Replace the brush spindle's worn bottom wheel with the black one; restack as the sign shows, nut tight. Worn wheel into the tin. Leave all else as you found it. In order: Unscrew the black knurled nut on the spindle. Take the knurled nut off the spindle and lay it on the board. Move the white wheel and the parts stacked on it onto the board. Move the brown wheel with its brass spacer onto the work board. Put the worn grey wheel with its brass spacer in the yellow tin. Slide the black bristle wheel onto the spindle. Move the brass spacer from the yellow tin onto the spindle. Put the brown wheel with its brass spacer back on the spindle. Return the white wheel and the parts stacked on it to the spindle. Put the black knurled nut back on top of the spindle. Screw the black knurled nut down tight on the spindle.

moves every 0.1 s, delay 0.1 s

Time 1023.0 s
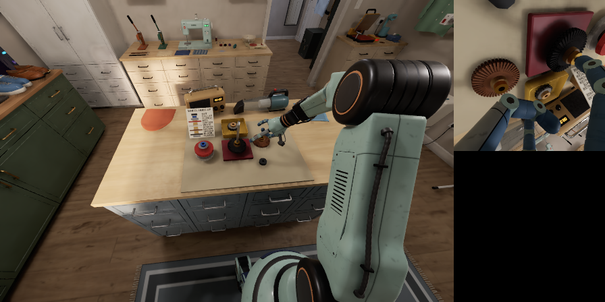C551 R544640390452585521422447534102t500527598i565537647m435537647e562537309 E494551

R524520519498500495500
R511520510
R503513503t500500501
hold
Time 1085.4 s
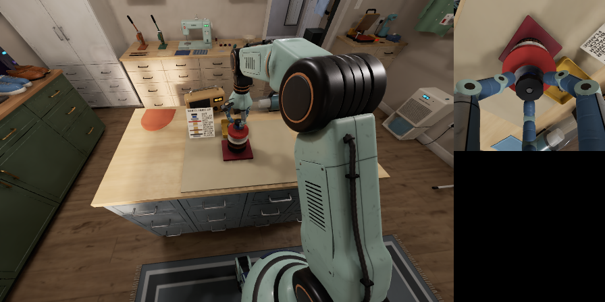C551 R510610382500600500465500594045t500469646i526515646m473515646e534530301 E494551

R500500500500445500500
R500500500500447500500
R500500500500447500500
R500500500500445500500
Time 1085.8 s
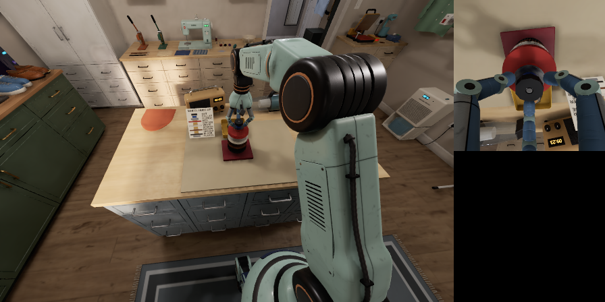C551 R510610382500600500408500539045t500469646i526515646m473515646e534530301 E494551

R500500500500446500500
R500500500500446500500
R500500500500446500500
R500500500500446500500
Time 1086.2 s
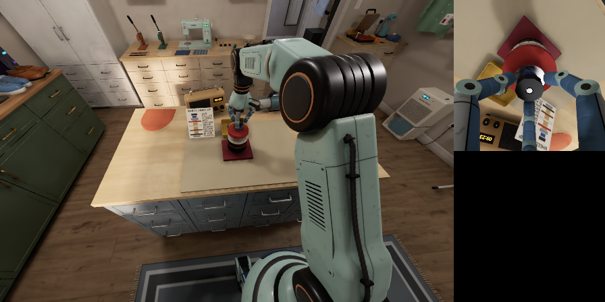C551 R510610382500600500408500460045t500469646i526515646m473515646e534530301 E494551

R500500500500446500500
R500500500500445500500
R500500500500446500500
R500500500500451500500
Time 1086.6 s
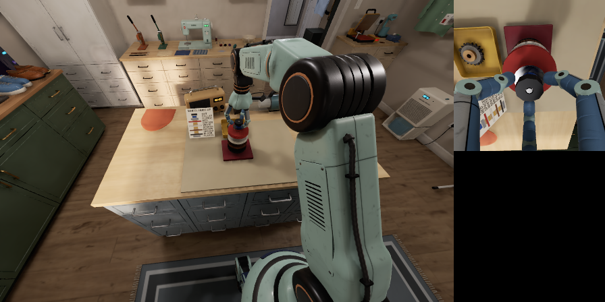C551 R510610382500600500465500406045t500469646i526515646m473515646e534530302 E494551

R500500500500468500500
R500500500500488500500
hold
hold
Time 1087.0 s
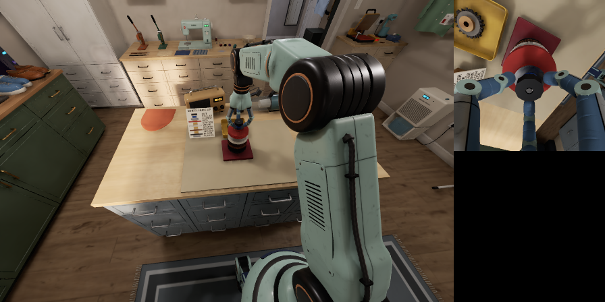C551 R510610382500600500504500400045t500469646i526515646m473515646e534530302 E494551

hold
hold
hold
R500501500
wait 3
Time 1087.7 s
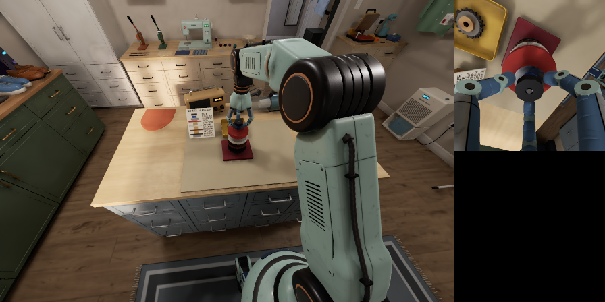C551 R510611382500600500503500400045t500469646i526515646m473515646e534530302 E494551

Rt500504500i496498500m504498500
hold
Rt500504500i496498500m504498500
Rt500504500i496498500m504498500
Rt500499500i496497500m501499500
Rt500506498i491494496m509495496
Rt500515494i481489490m519489490
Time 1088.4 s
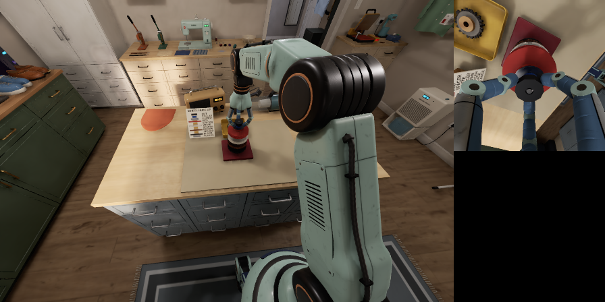C551 R510611382500600500503500400036t500473646i522513647m477513647e534530302 E494551

Rt500522490i474485484m527485484
R500500500500513500500m526486485
R500499500500534500500t500519491
R500499500500549500500m524485486
R500499500500555500500
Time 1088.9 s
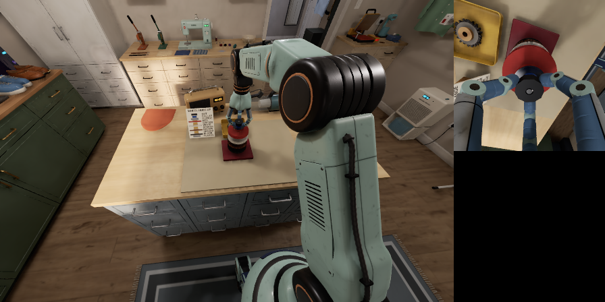C551 R510611382500600500471500404033t500476646i522511646m479513646e534530302 E494551

R500499500500555500500
R500499500500555499500
R500499500500554499500
R500499500500554500500
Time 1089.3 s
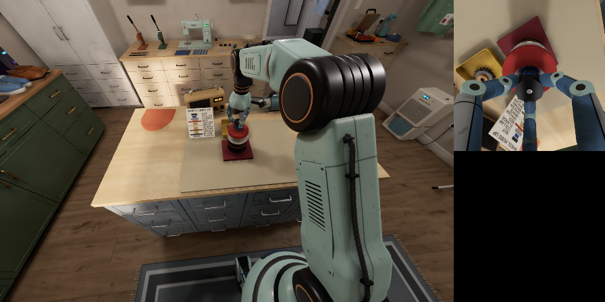C551 R510611382500600500415500448033t500476646i522511646m479513646e534530302 E494551

R500499500500555500500i474488485m523484486
R500499500500555500500
R500499500500555500500
R500499500500555500500
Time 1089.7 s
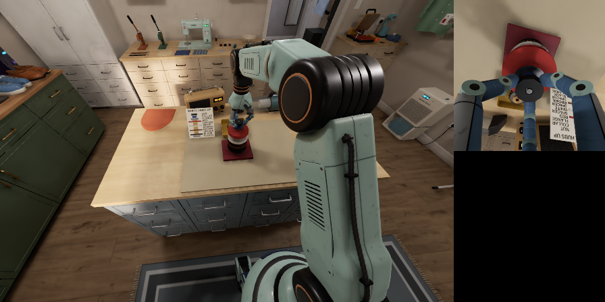C551 R510611382500600500404500527033t500475646i521512646m479512646e534530302 E494551

R500499500500555500500
R500499500501555500500
R500499500500556500500
R500499500500556500500
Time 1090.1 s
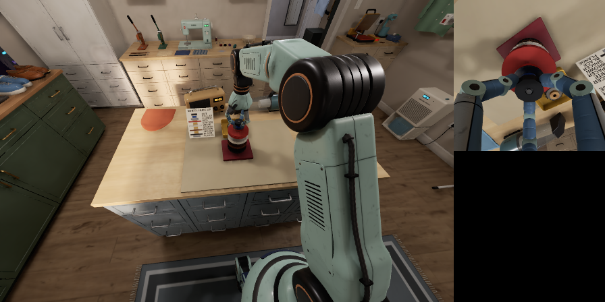C551 R510611382500600500453500588033t500475646i521512646m479512646e534530301 E494551

R500499500500555500500
R500499500500555500500
R500499500500546500500
R500499500500532500500
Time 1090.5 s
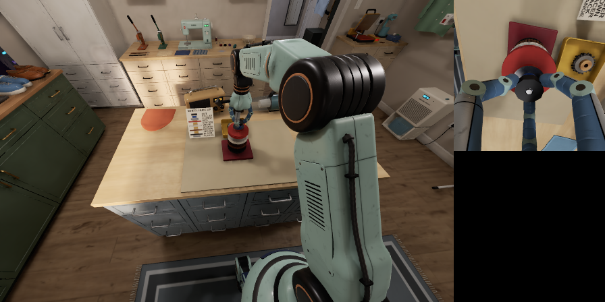C551 R510611382500600500541500591033t500475646i521512646m479512646e534530302 E494551

R500499500500523500500
R500499500500519500500
R500499500500518500500i473489485m521482486
R499499500500518500500
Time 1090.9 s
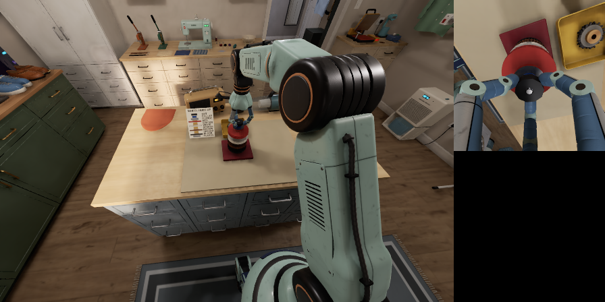C551 R510611382500600500567500574033t500476646i522510646m480514645e534530302 E494551

R499499500500519500500i472491485m520481487
R499499500500520500500
R500499500500517500500
R500499500500512499500i471493485m519479486
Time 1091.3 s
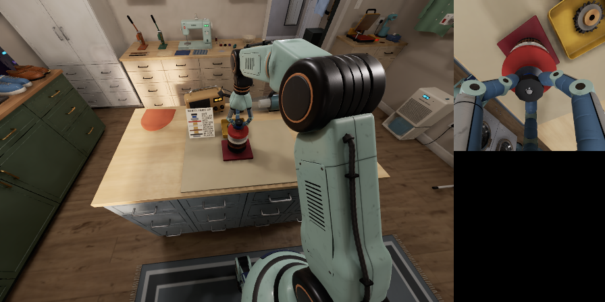C551 R510611382500600500586501550033t500476646i523509646m481514646e534530302 E494551

R500499500500508499500
R499499500500507500500i469495485m517477487
R500499500500508500500
R500499500500508500500i469496485m516475486
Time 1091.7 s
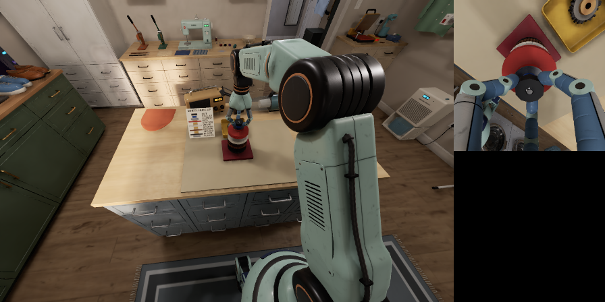C551 R510611382500600500591500542033t500476645i523508646m482516645e534530302 E494551

R500499500500507500500i468498485m516474486
R500499500501508500500
R500499500501508500500t501519491i468499485m515472486
R500500500500499500500
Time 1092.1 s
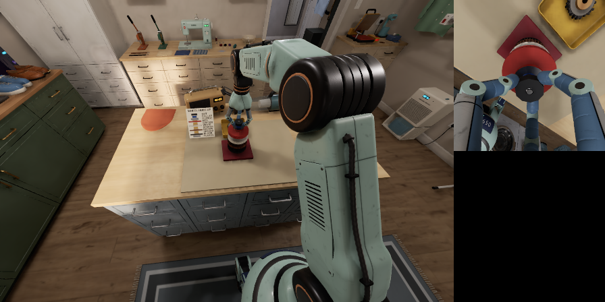C551 R510611382500600500595500532033t500476645i523507646m482517645e534530301 E494551

Rt501519491i467501485m514470486
hold
Rt501519491i467502485m515470485
hold
Rt501515494i474499489m514477489
Rt500505498i492499497m505493497
Rt500499500i501500500m499501500
